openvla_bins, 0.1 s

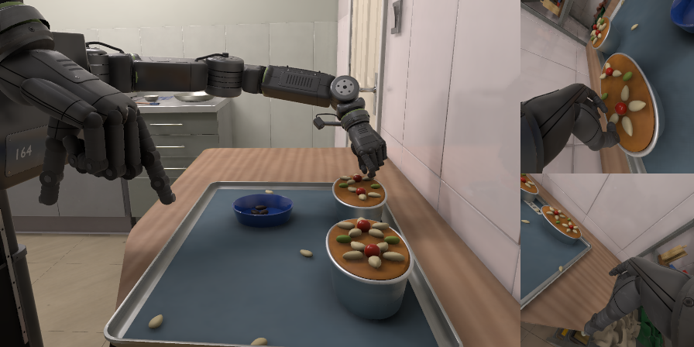R -126 17 340, 3 96 28, 100 -1 -7, 61, tips 12 -11 103, 13 89 104, 5 36 62, -8 33 55, -18 33 50. L 245 6 930, 28 91 30, -11 -28 95, 10, tips 15 -23 91, 14 -55 92, 6 -37 59, -8 -34 51, -18 -33 46. Base. Camera 1273, -2 -96 -28

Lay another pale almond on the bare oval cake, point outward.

128 128 128 128 128 128 192 128 128 128 128 128 128 128 128 128 128 128 128 128 128 128 114 126 133 127 138 131 31 128 128 128 128 128 128 128 128 128 128 128 128 129 129 129 128 128 128
